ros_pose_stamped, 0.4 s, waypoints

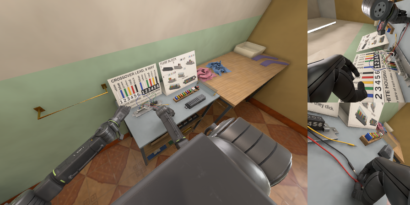R 420 -384 -2, 0 0 -100, 25 -97 0, 0, tips 14 30 91, 15 48 92, 6 37 62, -8 34 55, -18 33 50. L 525 -106 173, 72 -29 -63, -9 86 -50, 6, tips 15 -26 90, 15 -53 92, 5 -37 62, -8 -34 56, -18 -33 49. Base. Head -34 50. Camera 117 -44 699, 53 -36 -77, -56 -83 0
right_pose: {position: {x: 0.4203, y: -0.3845, z: -0.0016}, orientation: {x: 0.992, y: 0.124, z: 0.000, w: 0.000}}
right_gripper: {position: 0.0000}
right_thumb: {thumb_x: 0.0142, thumb_y: 0.0305, thumb_z: 0.0907}
right_index: {index_x: 0.0153, index_y: 0.0482, index_z: 0.0918}
right_middle: {middle_x: 0.0056, middle_y: 0.0369, middle_z: 0.0624}
right_ring: {ring_x: -0.0081, ring_y: 0.0338, ring_z: 0.0554}
right_little: {little_x: -0.0178, little_y: 0.0326, little_z: 0.0501}
left_pose: {position: {x: 0.5248, y: -0.1064, z: 0.1727}, orientation: {x: -0.142, y: 0.892, z: -0.220, w: 0.369}}
left_gripper: {position: 0.0063}
left_thumb: {thumb_x: 0.0146, thumb_y: -0.0261, thumb_z: 0.0903}
left_index: {index_x: 0.0149, index_y: -0.0531, index_z: 0.0918}
left_middle: {middle_x: 0.0052, middle_y: -0.0367, middle_z: 0.0621}
left_ring: {ring_x: -0.0082, ring_y: -0.0339, ring_z: 0.0556}
left_little: {little_x: -0.0182, little_y: -0.0334, little_z: 0.0494}
base: {forward: 0.0000, left: 0.0000, turn_left: 0.000}
head: {pan: -0.594, tilt: 0.873}

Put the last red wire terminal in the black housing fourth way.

right_pose: {position: {x: 0.4218, y: -0.3840, z: -0.0024}, orientation: {x: 0.992, y: 0.124, z: 0.000, w: 0.000}}
right_thumb: {thumb_x: 0.0141, thumb_y: 0.0306, thumb_z: 0.0908}
right_index: {index_x: 0.0149, index_y: 0.0484, index_z: 0.0919}
right_middle: {middle_x: 0.0055, middle_y: 0.0369, middle_z: 0.0625}
right_ring: {ring_x: -0.0081, ring_y: 0.0338, ring_z: 0.0555}
right_little: {little_x: -0.0176, little_y: 0.0326, little_z: 0.0502}
left_pose: {position: {x: 0.5249, y: -0.1063, z: 0.1726}, orientation: {x: -0.142, y: 0.892, z: -0.220, w: 0.369}}
left_gripper: {position: 0.0068}
left_thumb: {thumb_x: 0.0147, thumb_y: -0.0261, thumb_z: 0.0907}
left_index: {index_x: 0.0148, index_y: -0.0526, index_z: 0.0919}
left_middle: {middle_x: 0.0052, middle_y: -0.0368, middle_z: 0.0623}
left_ring: {ring_x: -0.0082, ring_y: -0.0342, ring_z: 0.0556}
left_little: {little_x: -0.0176, little_y: -0.0335, little_z: 0.0487}
base: {forward: 0.0000, left: 0.0001, turn_left: 0.000}
head: {pan: -0.592, tilt: 0.873}
